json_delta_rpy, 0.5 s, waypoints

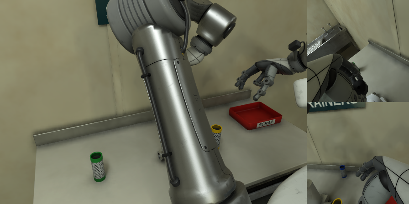R 453 -217 226, 17 58 -80, 96 -29 0, 75, tips 11 6 134, 25 97 136, 6 96 135, -11 43 71. L 531 17 245, 7 -4 -100, -28 -96 2, 32, tips 15 -26 134, 26 -74 135, 6 -74 136, -11 -47 60. Base. Camera -29 402 574, 77 -43 -47, -49 -87 -2

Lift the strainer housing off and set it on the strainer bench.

{"right": {"position": {"x": 15.4, "y": 49.8, "z": -11.1}, "rotation": {"roll": -0.1, "pitch": 0.0, "yaw": 0.0}, "grip": 0.69, "thumb": {"thumb_x": 0.7, "thumb_y": 1.2, "thumb_z": 0.1}, "index": {"index_x": -0.1, "index_y": -3.0, "index_z": 0.0}, "middle": {"middle_x": 0.0, "middle_y": -1.6, "middle_z": 0.0}, "ring": {"ring_x": 0.7, "ring_y": 0.0, "ring_z": 0.1}}, "left": {"position": {"x": 63.3, "y": 114.7, "z": 2.8}, "rotation": {"roll": -7.7, "pitch": -18.1, "yaw": -13.2}, "grip": 0.16, "thumb": {"thumb_x": 1.0, "thumb_y": -24.0, "thumb_z": -7.0}, "index": {"index_x": -1.2, "index_y": 12.2, "index_z": -3.1}, "middle": {"middle_x": -0.5, "middle_y": 12.0, "middle_z": -4.1}, "ring": {"ring_x": 0.0, "ring_y": -0.1, "ring_z": 0.0}}, "base": {"forward": 0.1, "left": 0.0, "turn_left": 0.0}}
